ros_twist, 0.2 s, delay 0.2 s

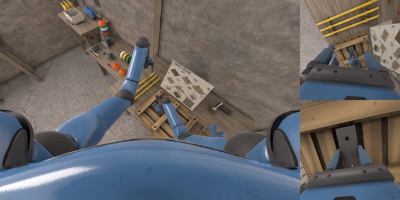R 477 -80 41, 18 19 -97, 71 -71 0, 50. L 637 37 367, 3 -2 -100, 27 -96 2, 94. Base. Head 0 63. Camera 95 0 964, 45 0 -89, 0 -100 0

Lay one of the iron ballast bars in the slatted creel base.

right_twist: {linear: {x: 0.003, y: 0.000, z: 0.002}, angular: {x: 0.00, y: 0.00, z: 0.00}}
right_gripper: {position: 0.066}
left_twist: {linear: {x: 0.000, y: 0.000, z: 0.000}, angular: {x: 0.00, y: 0.00, z: 0.00}}
left_gripper: {position: 0.094}
cmd_vel: {linear: {x: 0.000, y: 0.000}, angular: {z: 0.00}}
head: {pan: 0.00, tilt: 0.00}
